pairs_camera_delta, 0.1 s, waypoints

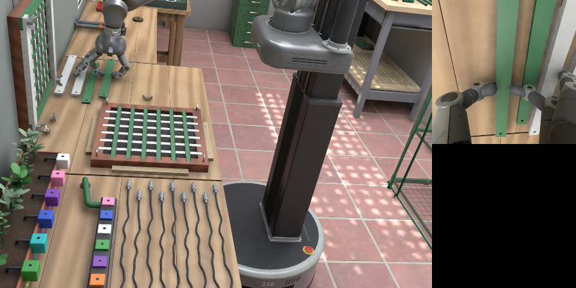R -423 -265 1805, -22 82 53, -97 -13 -21, 22, tips 0 -25 158, 30 112 166, 0 21 160, -30 112 167. Base. Camera 1600, 13 -83 -54

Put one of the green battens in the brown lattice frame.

position x=-1 y=+1 z=+1 rotation rx=-0.6 ry=+0.0 rz=-0.5 grip=-15 thumb thumb_x=+0 thumb_y=+2 thumb_z=-1 index index_x=+0 index_y=-8 index_z=+5 middle middle_x=+0 middle_y=-3 middle_z=-1 ring ring_x=+0 ring_y=-8 ring_z=+5 | base forward=-1 left=+0 turn_left=+0.0
